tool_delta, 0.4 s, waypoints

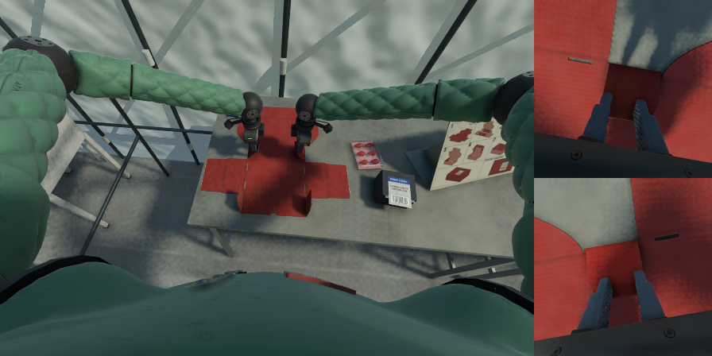R 131 763 581, -3 100 -1, 0 -1 -100, 28. L -52 763 591, 3 100 0, 11 0 99, 28. Base. Head 3 60. Camera 831, 0 87 49, 100 0 0

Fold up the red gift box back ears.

R497500544501499500500 L497500544500500500500 B500500500 E499500
